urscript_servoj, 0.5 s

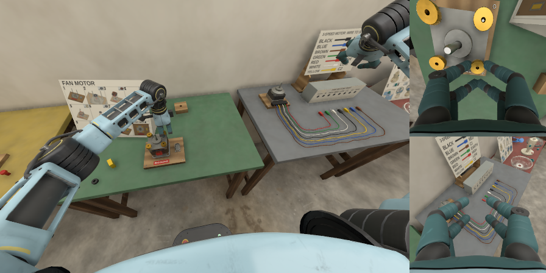R joints 102 82 -81 96 -136 86 -29, 523 -608 1240, 47 -67 -57, -82 -58 0, 28, tips 18 -22 131, 19 22 131, -19 22 131, -19 -23 131. L joints 69 15 -68 62 -116 94 49, 569 95 939, -1 1 -100, 99 11 0, 17, tips 19 16 130, 19 -17 130, -19 -5 127, -19 5 126. Torso joints 752. Base. Camera 128 -13 1445, 60 -10 -79, -17 -99 0
servoj([1.7722, 1.4349, -1.4053, 1.6721, -2.3817, 1.4980, -0.4990]) # right
rq_move(191) # right
set_thumb([0.018, -0.022, 0.131]) # right
set_index([0.019, 0.022, 0.131]) # right
set_middle([-0.019, 0.022, 0.131]) # right
set_ring([-0.019, -0.023, 0.131]) # right
servoj([1.1997, 0.2582, -1.1900, 1.0903, -2.0240, 1.6492, 0.8542]) # left
rq_move(217) # left
set_thumb([0.019, 0.016, 0.130]) # left
set_index([0.019, -0.017, 0.130]) # left
set_middle([-0.019, -0.005, 0.127]) # left
set_ring([-0.019, 0.005, 0.126]) # left
set_torso([0.752])
set_base([0.000, 0.000, 0.0000])

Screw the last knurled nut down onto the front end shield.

servoj([1.7718, 1.4365, -1.4055, 1.6712, -2.3809, 1.4957, -0.4999]) # right
set_middle([-0.019, 0.023, 0.131]) # right
set_ring([-0.019, -0.022, 0.131]) # right
servoj([1.2045, 0.2718, -1.2091, 1.1177, -2.0020, 1.6439, 0.6678]) # left
rq_move(252) # left
set_thumb([0.018, -0.014, 0.112]) # left
set_index([0.021, 0.026, 0.099]) # left
set_middle([-0.019, 0.026, 0.101]) # left
set_ring([-0.019, -0.025, 0.102]) # left
set_base([0.000, 0.000, -0.0003])
